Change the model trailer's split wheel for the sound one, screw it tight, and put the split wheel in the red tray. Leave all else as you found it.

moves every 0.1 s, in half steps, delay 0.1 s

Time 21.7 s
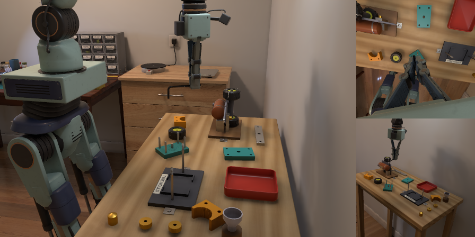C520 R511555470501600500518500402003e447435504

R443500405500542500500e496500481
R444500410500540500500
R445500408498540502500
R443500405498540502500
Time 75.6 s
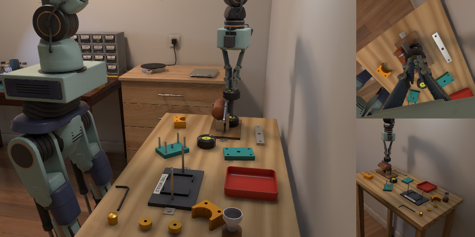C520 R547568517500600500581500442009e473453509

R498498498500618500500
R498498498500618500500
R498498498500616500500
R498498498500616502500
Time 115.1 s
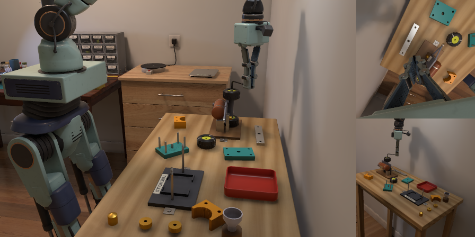C520 R557563501501600500415501447003e478459519

hold
R492504492
hold
R493504492499506504500
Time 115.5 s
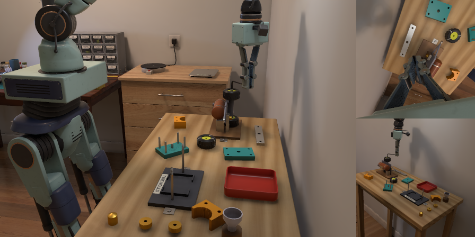C520 R557563501502600500412501453004e477458520

R499504496499496504500
R504504499499484504500
R510504502502478502500
R513502505500478500500
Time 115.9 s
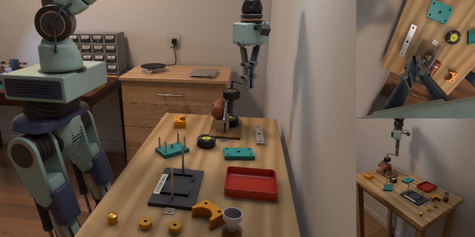C520 R557563501500600500415500447003e478459520

R509496504498484500500
R506490501
R502486498
R502486498
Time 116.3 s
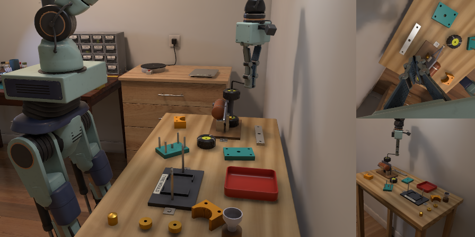C520 R559562502499600499421499439003e479460519

R502492502
R502496502502500500500
hold
hold
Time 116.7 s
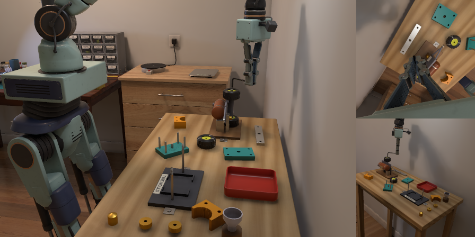C520 R559560502500600500421500439003e479459519

R488484489500502500500
R475470472500504500500
R454470449500506500500
R437484431500508500500
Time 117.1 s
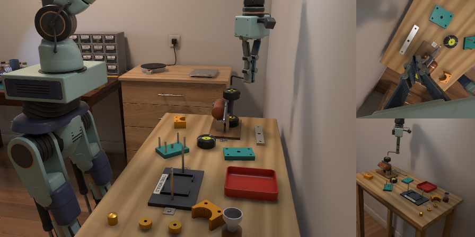C520 R556557499500600500420500440003e476456518

R431494423500508500500
R429498421500508502500
R430500419500508502500
R428500419500506502500
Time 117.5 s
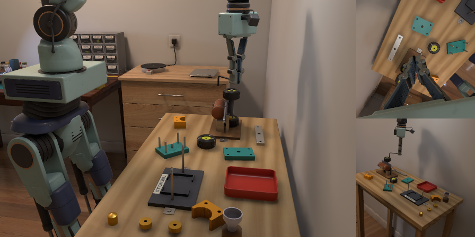C520 R542555483500600500417500445003e467448512

R427498420500506500500
R427498420500508500500
R429500421500508502500
R429502421500508502500
